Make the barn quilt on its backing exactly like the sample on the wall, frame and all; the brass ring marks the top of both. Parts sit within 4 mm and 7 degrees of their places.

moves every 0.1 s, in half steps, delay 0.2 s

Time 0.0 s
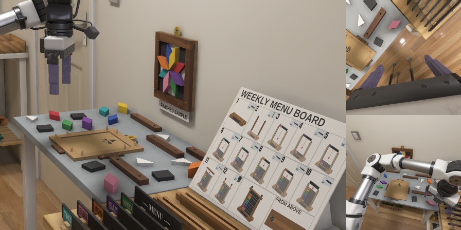C515 R435578595500600500496500400110e410537679

hold
B502498505
B507493517
B515487533
B522481547
B527477557
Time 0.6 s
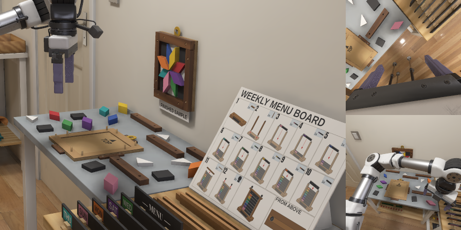C515 R437577597500600500498500400110e410537681

B529475563
B530474565
B529476562
B525479553
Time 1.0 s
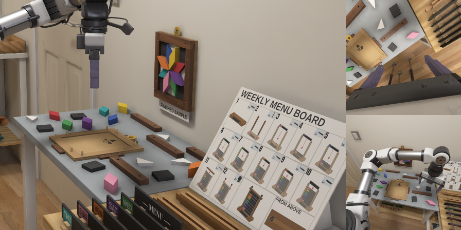C515 R453578614500600500515500401110e413537693

B519484541
B512489527
B504496512
hold
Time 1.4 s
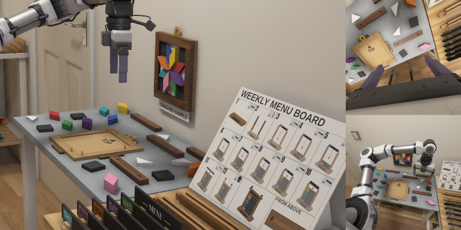C515 R466578634500600500531500405110e413537705

hold
hold
hold
hold
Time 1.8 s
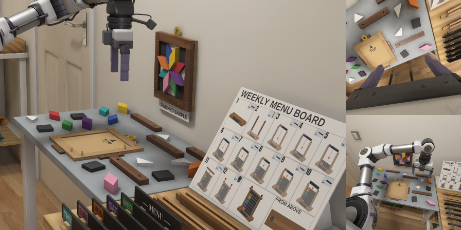C515 R466578637500600500533500405110e413537707

hold
R507500517502498499465
R515500538501496497500
R529500569502494496500
R542500597503490493500
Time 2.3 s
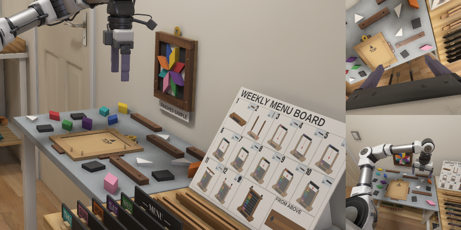C515 R467578639500600501533501406110e412537708

R550502616504488492500
R552502622506488491500
R553500623506486491500
R553502623505486489500
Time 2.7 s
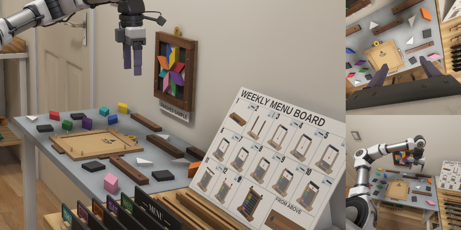C515 R474578655504600502538500408085e406539713

R552514622505488489500
R548532617504488492500
R540568593503490493500
R530600567503494493500
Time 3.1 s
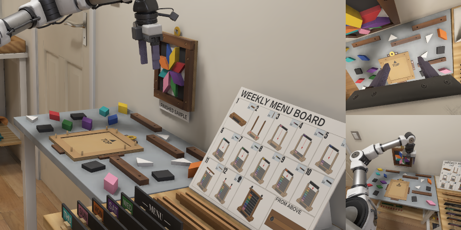C515 R487579685511599507548501412075e401542717

R520620544504496495500
R513628530
R508632516501498497500
R506630508
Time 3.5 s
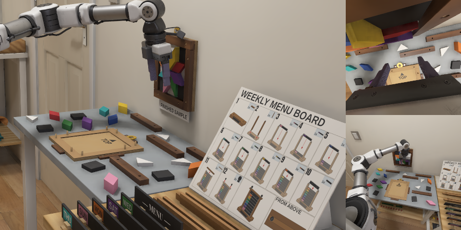C515 R493598701514599509553500415075e399552721

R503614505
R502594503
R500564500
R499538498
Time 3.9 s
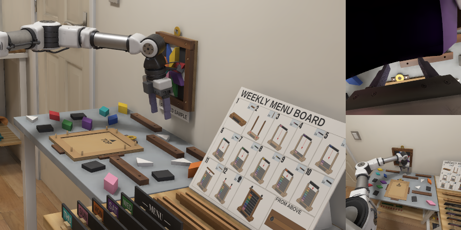C515 R495626704515598509554500416075e399565722

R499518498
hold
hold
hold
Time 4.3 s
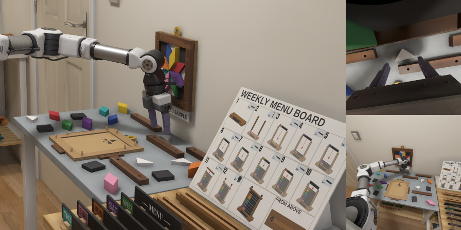C515 R495636704515598509554500416075e399570722

hold
R502482499502498499503
R508468494504496495500
R525478483510488482500e502498499
R536502474513480472500
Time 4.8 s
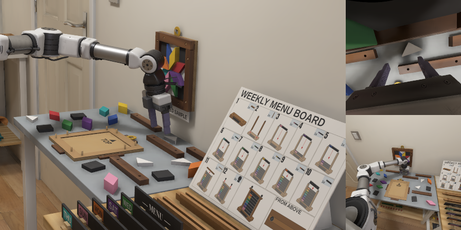C515 R495634704515598510554500416075e399569722

R526518478509484477500
R511524491
R502516499
hold
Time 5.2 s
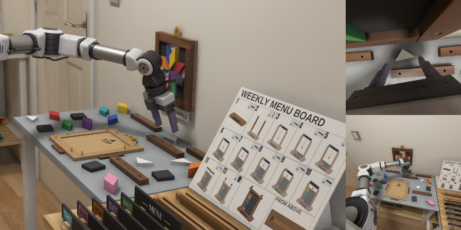C515 R500633700528594519563497422078e400570721

hold
hold
R506520506
R513538508500502500500
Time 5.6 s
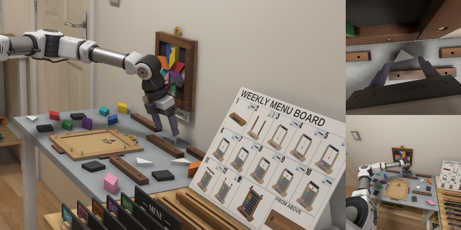C515 R501635700529594520563497423078e400571721

R512536507
R508522504502500499478
R504510502502500499500
hold
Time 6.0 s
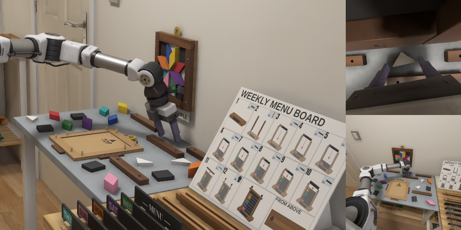C515 R503642701529594519563497422078e402574720

hold
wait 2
R500498500500500500493
R500482500500500500504
R495464496498496501500
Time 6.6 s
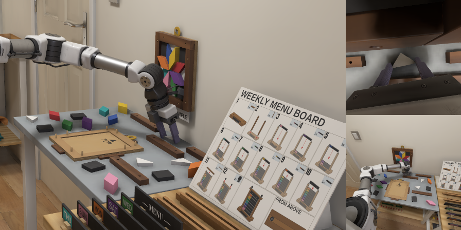C515 R503643701529593520563497422062e402574720

R471446481495476503500
R440438460492452506500
R414454442491430508500
R399478430491414508500e500500500
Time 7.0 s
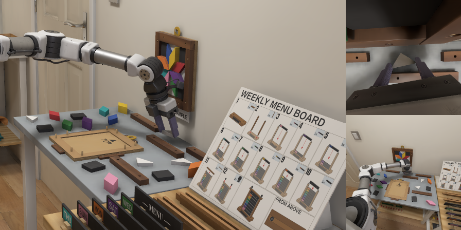C515 R500635699527594520568496427062e401571720

R393496425496408508500e505516497
R390500424500406507500e511494495
R390504424505408504500
R394510426509412503500
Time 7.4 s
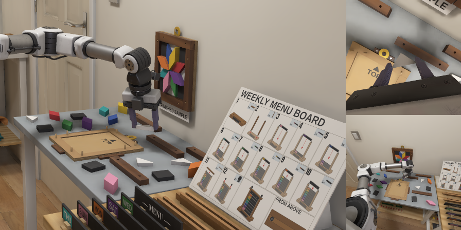C515 R480629685509596526598497478062e400569721

R413526440511426502500
R436540458509448503500
R466542477504472502500
R489532491501490502500
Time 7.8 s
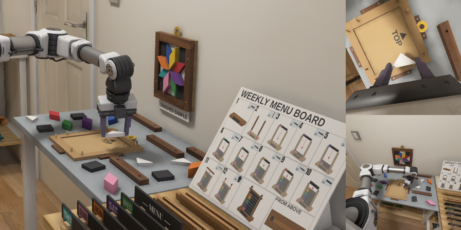C515 R460630671492595531594497535062e404570719

R499518498
hold
hold
hold
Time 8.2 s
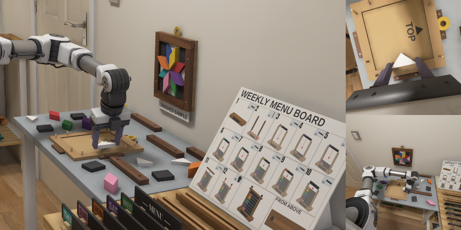C515 R454638667484594532586497551062e406574718

R498500501
R498502504e498484504
R499504506e499476503
R499508503e503484498
R500510500e505486497
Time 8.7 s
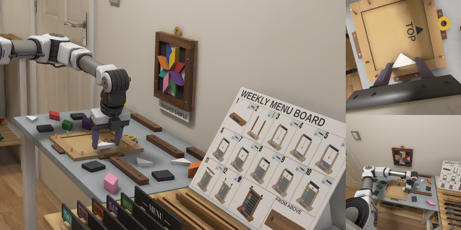C515 R454639668485594532586497551062e405573718

R501508497e504482499
R501504497e508478494
R500500500e498502501
hold
